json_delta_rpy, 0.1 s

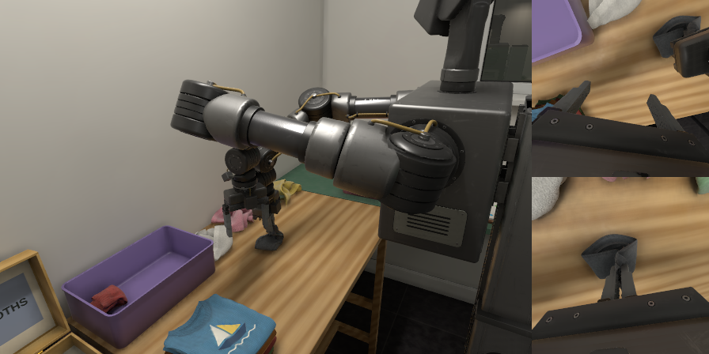R 550 -64 68, 2 -24 -97, 10 -97 24, 6. L 514 107 163, 0 0 -100, -50 -87 0, 100. Base. Camera -29 792 662, 53 -76 -37, -83 -55 -4

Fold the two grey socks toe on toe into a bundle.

{"right": {"position": {"x": -0.8, "y": 2.2, "z": -4.6}, "rotation": {"roll": -0.3, "pitch": 0.0, "yaw": 0.3}}}
